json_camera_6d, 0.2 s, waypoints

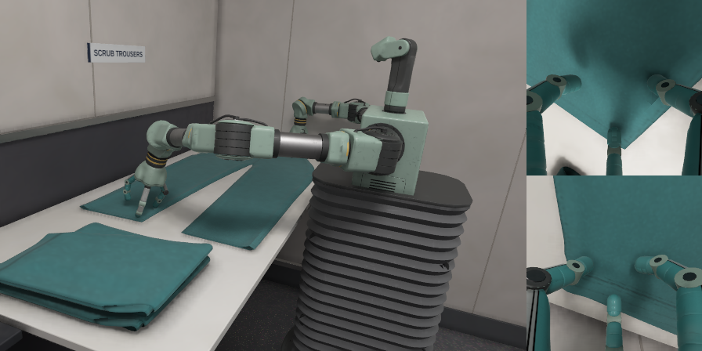R 167 -107 1922, -8 95 31, -94 -18 30, 52, tips 0 -34 147, 29 17 147, -29 17 147. L -374 88 1176, -40 83 39, 72 2 69, 80, tips 0 48 147, 41 -24 147, -42 -24 147. Base. Camera 1299, 8 -95 -31
{"right": {"position": [0.167, -0.107, 1.922], "rotation": [-0.338, 0.262, -0.904, -0.938, -0.176, 0.300], "gripper": 0.052, "thumb": [0.000, -0.034, 0.147], "index": [0.029, 0.017, 0.147], "middle": [-0.029, 0.017, 0.147]}, "left": {"position": [-0.374, 0.088, 1.176], "rotation": [-0.569, -0.556, 0.606, 0.719, 0.020, 0.694], "gripper": 0.080, "thumb": [0.000, 0.048, 0.147], "index": [0.041, -0.024, 0.147], "middle": [-0.042, -0.024, 0.147]}, "base": [0.000, 0.000, 0.000]}

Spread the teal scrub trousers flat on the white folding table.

{"right": {"position": [0.163, -0.107, 1.920], "rotation": [-0.339, 0.261, -0.904, -0.937, -0.182, 0.299], "gripper": 0.066, "thumb": [0.000, -0.041, 0.147], "index": [0.036, 0.021, 0.147], "middle": [-0.036, 0.021, 0.147]}, "left": {"position": [-0.374, 0.089, 1.176], "rotation": [-0.569, -0.556, 0.606, 0.719, 0.021, 0.695], "gripper": 0.080, "thumb": [0.000, 0.049, 0.147], "index": [0.042, -0.024, 0.147], "middle": [-0.041, -0.024, 0.147]}, "base": [0.000, 0.000, -0.001]}
